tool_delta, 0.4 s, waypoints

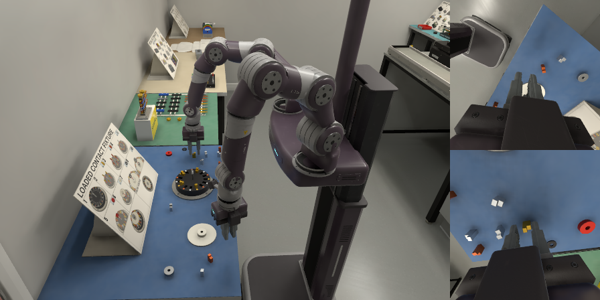R -140 842 1231, 0 100 0, -100 0 -5, 26. L 13 756 666, 0 100 0, -92 0 -39, 14. Base. Camera 877, 0 56 83, 100 0 0

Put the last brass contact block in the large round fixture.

R500500500500500500474 L500500500500500500500 B500500500
